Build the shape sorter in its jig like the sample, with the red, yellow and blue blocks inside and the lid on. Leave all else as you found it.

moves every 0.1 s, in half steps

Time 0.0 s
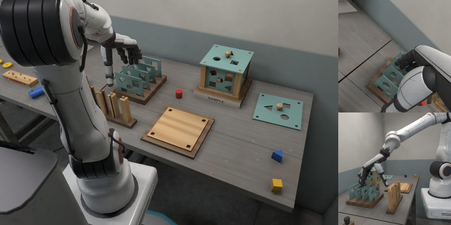C542 R450644477501600500529500596136t521485675i530648677m506649678r482650673l460647646e453543348

hold
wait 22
R501478498
R501458498
R501450498
R501460498
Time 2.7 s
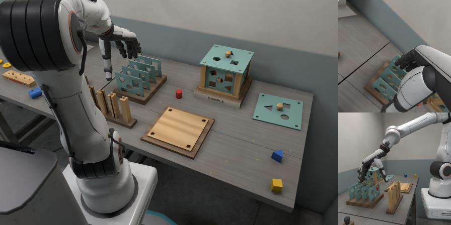C542 R450637477501600500529500596136t521484675i530648677m506649678r482650673l460647646e454543345

R500476500
hold
hold
B499500500
B493502500
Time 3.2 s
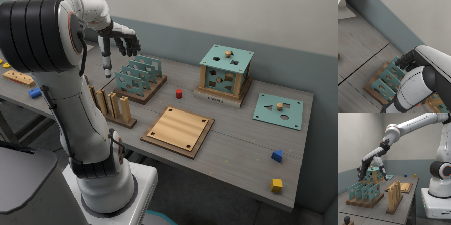C542 R450634477501600500529500596136t521484675i530648677m506649678r482650673l460647646e454543344

R502498499 B482506500
B469511500
B458515500
B450517499
B445519499
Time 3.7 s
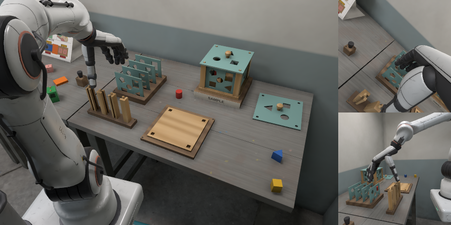C542 R439634462500600500529500596136t521484675i530648677m506649678r482650673l460647646e443543329

B442520500
B442520500
B446518500
B453516500
B463513500
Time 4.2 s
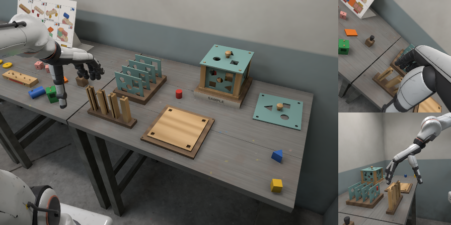C542 R419634434501600500529499596136t521484675i530648677m506649678r482650673l460647646e424543303

B473509499
B486505500
hold
hold
hold
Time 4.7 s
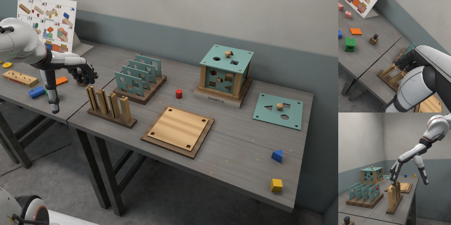C542 R416634430501600500529500596136t521484675i530648677m506649678r482650673l460647646e419543297

hold
hold
hold
Ri501500500r500489502l500498501
Ri502500500m502500500r500447494l502472509
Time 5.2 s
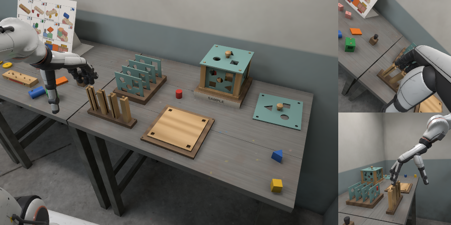C542 R416634430501600500529500596136t521485675i531648677m506649678r482640674l460644648e419543297

Ri503500500m503500500r502413457l508428497
Rr504430429l510415458
Rr502471435l506448433
Rr501496468l502486453
Rl500502479
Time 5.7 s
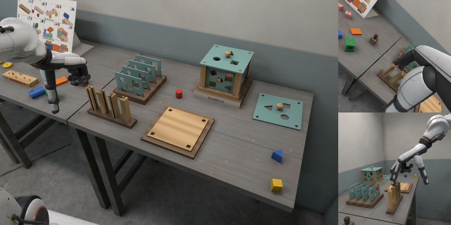C542 R416634430501600500529500596136t521484675i533648677m509649678r485557596l469555590e419543297

Rr500500497l501501494
R518500495t500505501i501492501m500494500l501501496
R547500488500502500500t500511501i501486501m500489500
R576498480500504500500t500512501i500487500m500488500
R603498475500506500500t500513500i500489500m500488500
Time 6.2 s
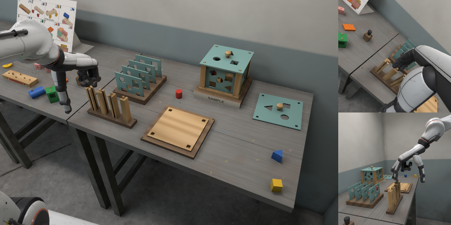C542 R428634427501600500531500595117t522497677i534633678m509637678r486557594l470556585e417544294

R616500473500508500500t500512500i500488500m500488500
R618502471500508500500t500512500i500488500m500488500
R618504471501510498500t500512500i500489500m500488500
R621506470501510498500t500511500i500488500m500488500
R618508471499510498500t500510500i500488500m501488500
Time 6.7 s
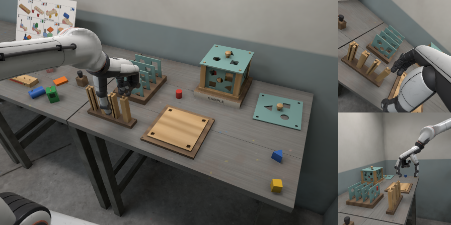C542 R460635419499600500539500592077t522516677i534613678m509616678r486557594l470556585e410544295

R620508472499512498500t500510500i500488500m501488500
R622510472499512498500t500510500i500489500m500488500
R620512472499512496500t500509500i500495500m500494500
R620514472501514496500t500509500i500497500m500495500
R618516471501514498500t500502500i500497500l500500499
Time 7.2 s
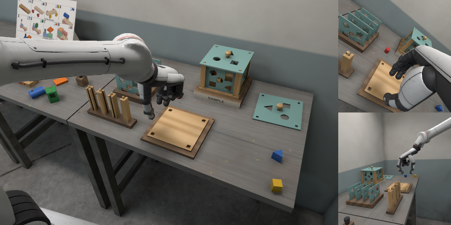C542 R493638411499600501549500587049t522531677i534601678m509602678r486557594l470556585e412542308

R618518471499512498500t501513498i499491499m500491498r500501497l500500497
R618520471499512498500t500501500i500499500m500499500r501500500l500500499
R616520473499514496500t499499500i500503500r500500501
R618522473499514496500t499496501m500503501l501500501
R615524475501512498500
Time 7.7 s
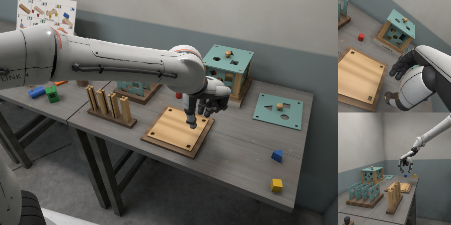C542 R526644403499600500559500581046t521533677i533600678m509600678r486557594l470556584e427543320

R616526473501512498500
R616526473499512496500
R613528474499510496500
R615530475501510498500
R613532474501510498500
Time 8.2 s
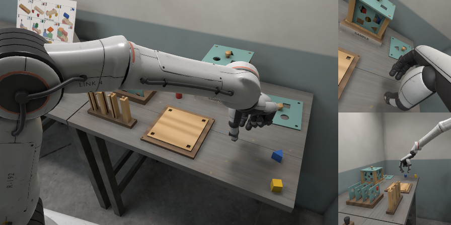C542 R558652395498600500567501574046t521533677i533600678m509600678r486557594l470556584e450549328

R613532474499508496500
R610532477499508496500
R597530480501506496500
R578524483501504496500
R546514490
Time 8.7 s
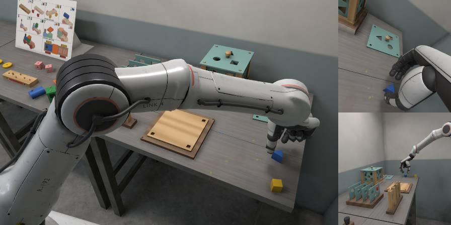C542 R584660388499600500570501571046t521533677i533600678m509600678r486557594l470556584e470561331

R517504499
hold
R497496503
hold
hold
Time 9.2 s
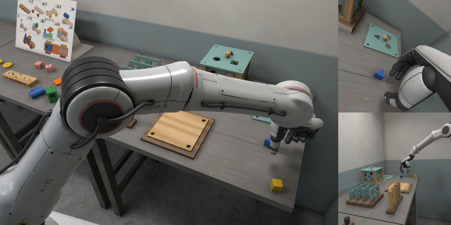C542 R585661389500600500571500571046t521533677i533600678m509600678r486557594l470556584e472563331

hold
hold
R497500526500498500500
R493500552500496500500
R493502562498496499500
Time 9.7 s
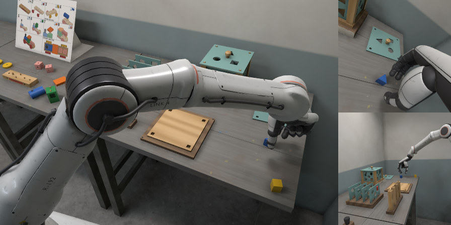C542 R585661396500600500569500572046t521533677i533600678m509600678r486557594l470556584e473564334

R495500553499496498500
R495500532
hold
R496498499502500501500
hold
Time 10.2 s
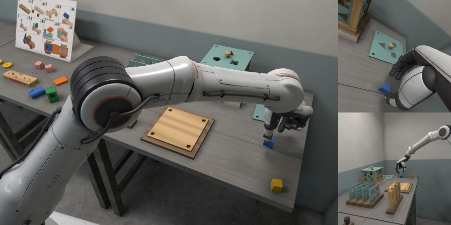C542 R585661402500600500568500573046t521533677i533600678m509600678r486557594l470556584e474566337

hold
hold
hold
R499496498
R497494497
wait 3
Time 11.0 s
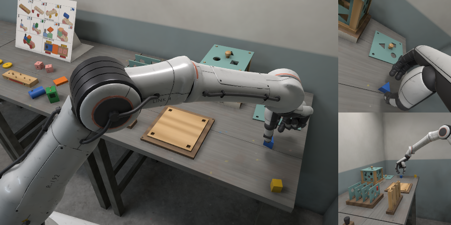C542 R585661402500600500568500573046t521533677i533600678m509600678r486557594l470556584e474566337

R498512499t500507500i500495500m500494500
R500528500t500513500i500489500m500489500
R500538500t500513500i500488500m500488500
R500538500t500512500i500488500m500488500
R498534499t500503499i500498499m500498499
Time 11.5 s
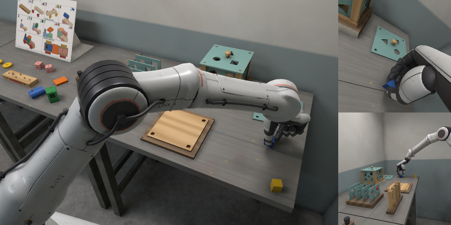C542 R585669402500600500568500573018t521548677i534586678m509586678r486557594l470556584e476568337

R498530499t501515495i499492498m499492497r500500497l500500498
R498516499t503528489i498486495m499487494r500500496l500500496
Rt504534486i497482494m499483493r500500496l501501496
Rt503531487r500500496l501501496
R496496499i496482493r500501496l501501497
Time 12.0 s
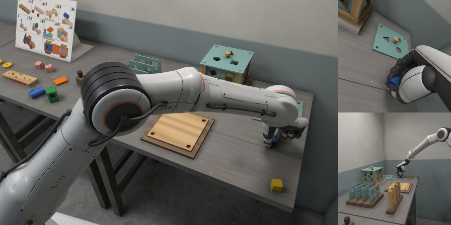C542 R585673402500600500568500573006t523555674i534584678m508581676r486557588l470557579e477569338

R487476501i496481493r500501496l501501497
R474454505500498500500r500501496l500501497
R442450515
R408466524500498500500r500501496l500501497
R389480531499496502500
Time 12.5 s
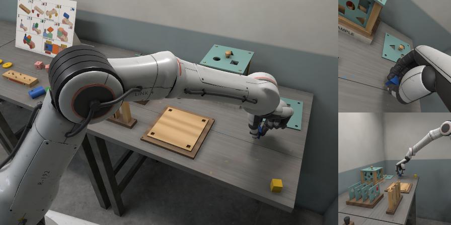C542 R570664406501600500567499574006t523555674i535584678m508581676r486558582l469559574e467560337

R389486531499494502500r500501497l500501497
R389492531499494502500
R389492531499494502500t501528488r499502499
R389492531499494502500
R385490530499494502500
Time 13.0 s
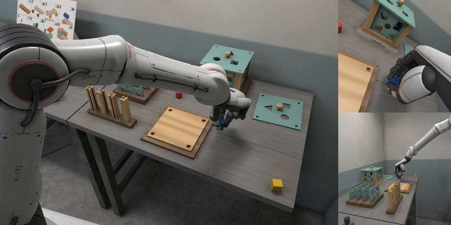C542 R540662415501600500563499578006t522555674i535584678m508581676r486560580l469559572e449550334

R387490530499494502500
R391494531499494502500
R394502530
R397512527499496504500
R428526519t501528488i495480492r500501499
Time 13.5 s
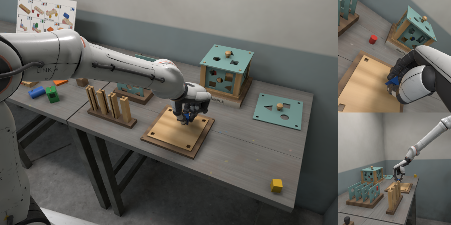C542 R512663423501600500560499580006t522555674i535584678m508581676r486560580l469559572e434545330

R459538511499498502500
R482534505
R494518500
R498506499
hold
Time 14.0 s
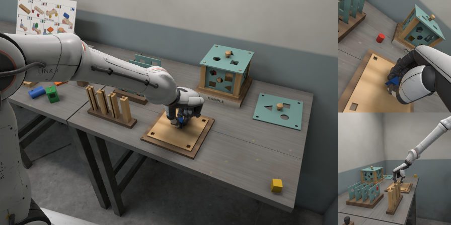C542 R508668424501600500560499580006t522555675i534584678m508581676r486561579l469559572e434545332

hold
Rt500521492i497484494m500490496
R501504498t500507498i499495499m500497499
Rt500499500i500501500m500501500
Rt500499500i500501500
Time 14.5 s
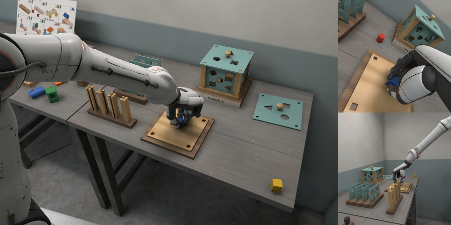C542 R508668424501600500559500580009t523553675i534585678m508581676r486561579l469559572e434545332

Rt500499500i499502500m500502500
R498498499t500499499i499502499m500503500
R498474499t500493500i499505500m500507501r500499502l500499502
R501448504t499484501i500512500m501515501
R500438529495498495500t499480501i500516500m501519501r500497508l501497507
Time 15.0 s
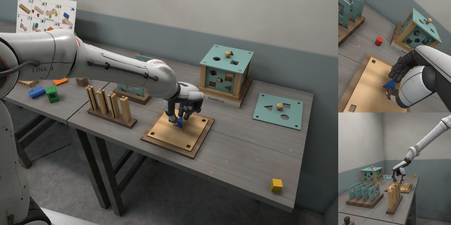C542 R508662426501600500559500580033t522541676i534596678m508594677r486560582l468558574e433545330

R498448560491494489500t499487501i500510500m501512501r500498506l501498504
R498474587488492482500i500503500m501504501l501498507
R497498597486490477500r500500503l501499506
R495510605484490475500l501499505
R496510611487488473500r500500503
